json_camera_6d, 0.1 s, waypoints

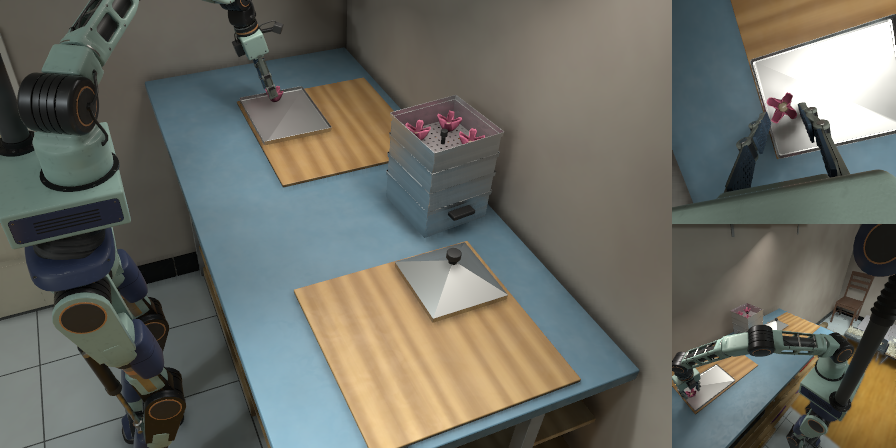R -194 -397 1861, 24 67 70, 36 61 -71, 52. Base. Camera 1822, 0 -76 -65
{"arm": {"position": [-0.194, -0.397, 1.861], "rotation": [0.902, -0.420, 0.098, 0.360, 0.609, -0.706], "gripper": 0.052}, "base": [0.000, 0.000, 0.000]}

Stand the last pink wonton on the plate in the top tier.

{"arm": {"position": [-0.194, -0.398, 1.861], "rotation": [0.902, -0.420, 0.098, 0.361, 0.610, -0.706], "gripper": 0.041}, "base": [0.000, 0.000, 0.000]}
